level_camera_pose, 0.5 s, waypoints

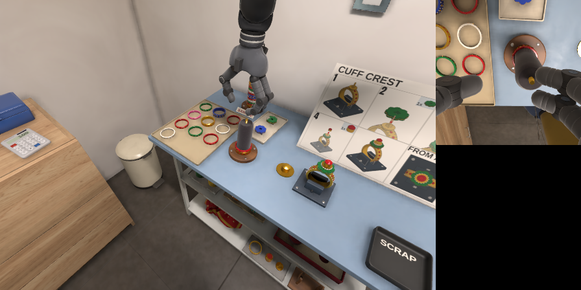R 72 348 526, -5 100 1, 73 4 -69, 57, tips 0 -41 165, 15 39 167, -15 39 167. Camera 532, 0 71 71, 100 0 0
R518587381495600501573504431057t500500500i500500500m500500500

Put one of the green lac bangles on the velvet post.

R496603423498600500536501407057t500500501
